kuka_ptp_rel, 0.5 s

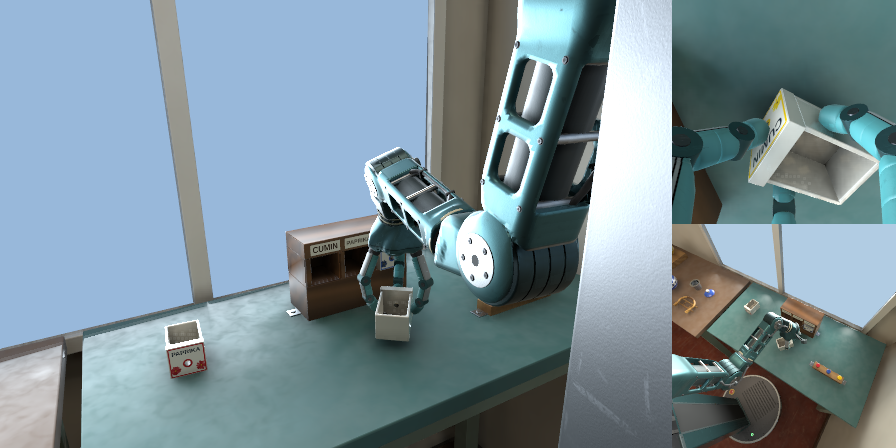R joints -16 7 97 -22 -71 -146, 472 74 63, -1 0 -100, -96 29 1, 49, tips 0 -21 150, 33 19 155, -33 19 155. Torso joints 783. Base. Camera -251 217 430, 95 -6 -30, -7 -100 -4

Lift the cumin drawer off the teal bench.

PTP_REL {A1 -7.22, A2 7.36, A3 -11.20, A4 -15.95, A5 -22.77, A6 41.75}
GRIP(33.2)
SET_thumb({thumb_x 0.0, thumb_y 0.0, thumb_z 3.1})
